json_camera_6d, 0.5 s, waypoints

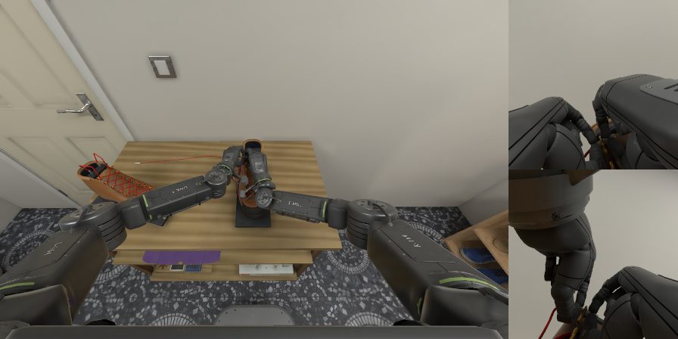R -23 -53 732, -32 -36 88, 0 -93 -38, 0, tips 15 32 90, 16 44 91, 6 37 55, -8 34 50, -18 33 45. L -41 -52 735, 38 1 92, 2 100 -2, 0, tips 15 -31 90, 16 -44 92, 6 -37 55, -8 -35 49, -18 -35 44. Base. Head 0 50. Camera 715, 0 -64 -77
{"right": {"position": [-0.023, -0.053, 0.732], "rotation": [-0.946, 0.126, -0.297, -0.004, -0.925, -0.379], "gripper": 0.000, "thumb": [0.015, 0.032, 0.090], "index": [0.016, 0.044, 0.091], "middle": [0.006, 0.037, 0.055], "ring": [-0.008, 0.034, 0.050], "little": [-0.018, 0.033, 0.045]}, "left": {"position": [-0.041, -0.052, 0.735], "rotation": [0.923, -0.028, -0.383, 0.023, 1.000, -0.017], "gripper": 0.000, "thumb": [0.015, -0.031, 0.090], "index": [0.016, -0.044, 0.092], "middle": [0.006, -0.037, 0.055], "ring": [-0.008, -0.035, 0.049], "little": [-0.018, -0.035, 0.044]}, "base": [0.000, 0.000, 0.000], "head": [0.001, 0.874]}

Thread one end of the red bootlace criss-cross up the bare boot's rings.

{"right": {"position": [-0.023, -0.053, 0.732], "rotation": [-0.946, 0.126, -0.297, -0.004, -0.925, -0.379], "gripper": 0.000, "thumb": [0.015, 0.035, 0.088], "index": [0.017, 0.040, 0.089], "middle": [0.006, 0.037, 0.054], "ring": [-0.008, 0.035, 0.048], "little": [-0.018, 0.034, 0.044]}, "left": {"position": [-0.041, -0.052, 0.735], "rotation": [0.923, -0.028, -0.383, 0.023, 1.000, -0.017], "gripper": 0.007, "thumb": [0.014, -0.025, 0.090], "index": [0.015, -0.053, 0.092], "middle": [0.005, -0.036, 0.062], "ring": [-0.008, -0.034, 0.056], "little": [-0.018, -0.033, 0.049]}, "base": [0.000, 0.000, 0.000], "head": [-0.001, 0.873]}
